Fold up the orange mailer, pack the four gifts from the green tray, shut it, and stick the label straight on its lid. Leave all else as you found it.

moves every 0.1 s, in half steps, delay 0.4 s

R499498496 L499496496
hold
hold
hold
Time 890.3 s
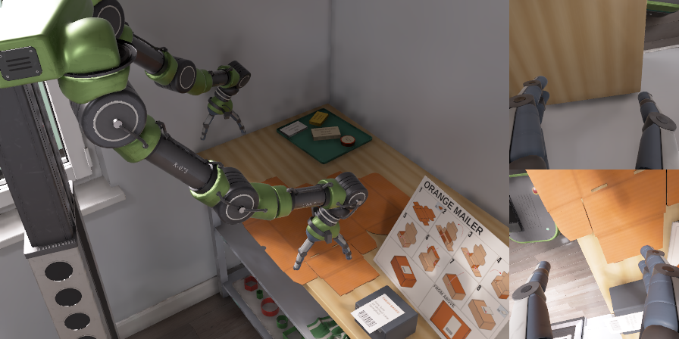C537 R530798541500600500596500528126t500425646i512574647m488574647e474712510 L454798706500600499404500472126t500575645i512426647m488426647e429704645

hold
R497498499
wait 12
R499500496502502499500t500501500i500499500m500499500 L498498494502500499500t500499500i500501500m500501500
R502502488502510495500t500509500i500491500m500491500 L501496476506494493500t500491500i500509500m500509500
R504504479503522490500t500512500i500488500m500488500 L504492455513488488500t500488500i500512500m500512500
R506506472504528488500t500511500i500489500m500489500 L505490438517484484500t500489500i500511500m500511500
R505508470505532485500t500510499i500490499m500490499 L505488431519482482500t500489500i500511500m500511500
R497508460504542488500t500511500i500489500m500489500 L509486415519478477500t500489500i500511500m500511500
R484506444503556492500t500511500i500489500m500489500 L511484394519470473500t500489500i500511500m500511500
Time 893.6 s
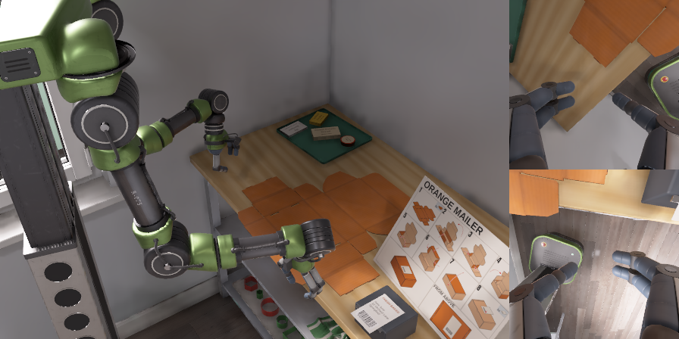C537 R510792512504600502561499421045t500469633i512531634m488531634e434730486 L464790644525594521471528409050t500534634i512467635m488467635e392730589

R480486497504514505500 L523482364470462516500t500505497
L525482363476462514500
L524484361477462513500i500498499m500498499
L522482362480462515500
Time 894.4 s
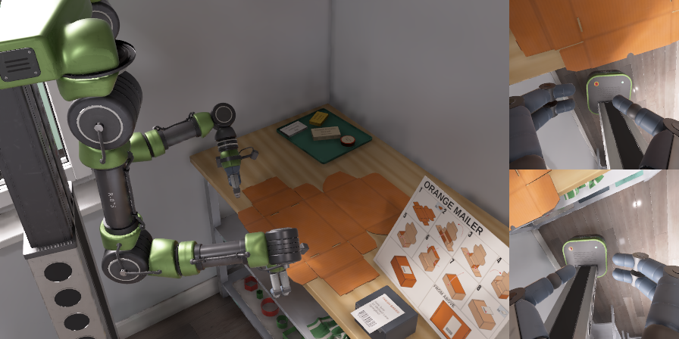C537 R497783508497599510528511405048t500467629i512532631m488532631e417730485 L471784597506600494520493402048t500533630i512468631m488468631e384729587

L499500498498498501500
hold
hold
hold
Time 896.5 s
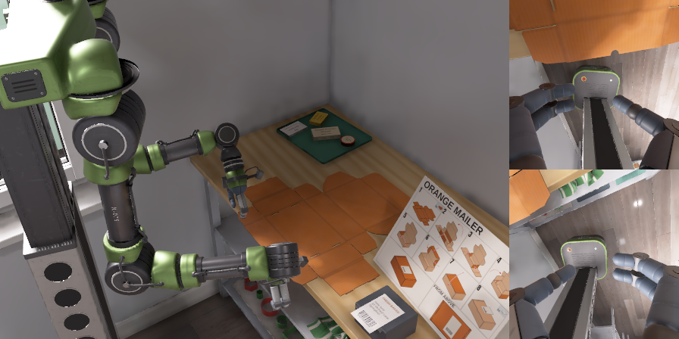C537 R496796508497599510528511405048t500467629i512532631m488532631e417742485 L473796589503599490528490405048t500533630i512468630m488468630e383742588

hold
hold
B503500504
B512501516
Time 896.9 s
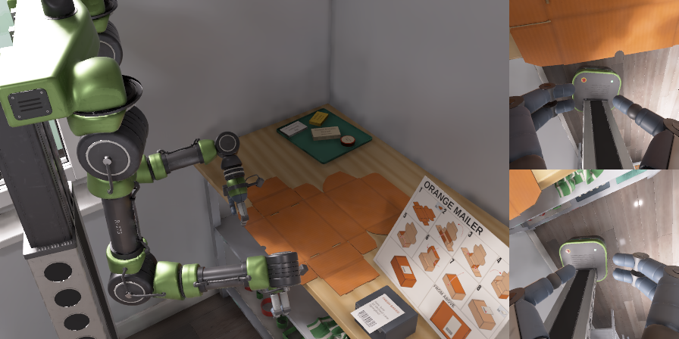C537 R496801508497599510528511405048t500467629i512532631m488532631e416748485 L473801589503599490528490405048t500533630i512468630m488468630e383748588

B524503534
B535505549
B541506557
B541506557
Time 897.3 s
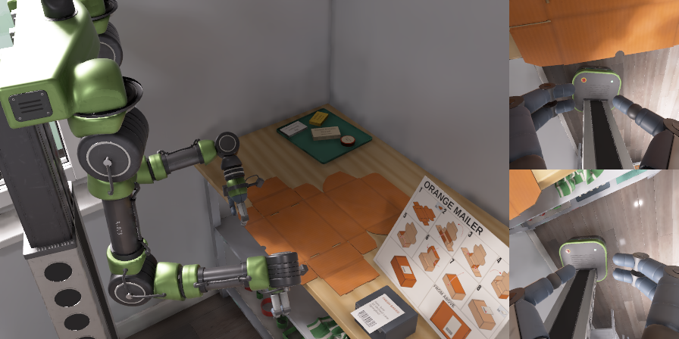C537 R497801509497599511529511405048t500467629i512532631m488532631e420748486 L473801590503599490529490405048t500533630i512468630m488468630e384748589

B535505550
B525504536
B511502517
hold
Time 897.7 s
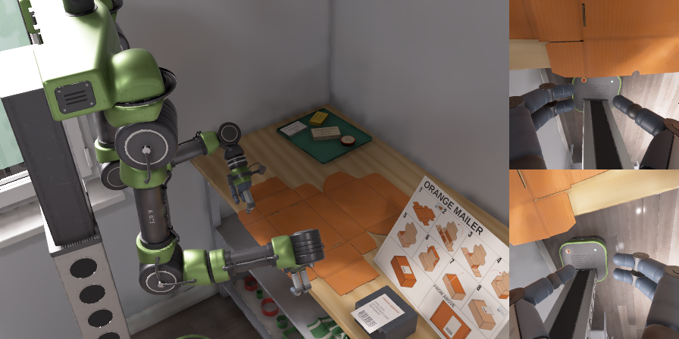C537 R514802533495599510543511410048t500467629i512532631m488532631e442748499 L478801609504599491543490410048t500533630i512468630m488468630e390748594

hold
hold
hold
hold
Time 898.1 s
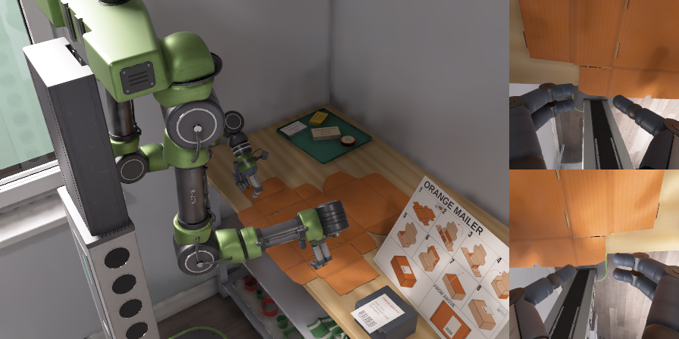C537 R522802548494599509551511414048t500467629i512532631m488532631e449748505 L479802621505599491551489414048t500533630i512468630m488468630e391748596

hold
hold
hold
R489538500 L493536503
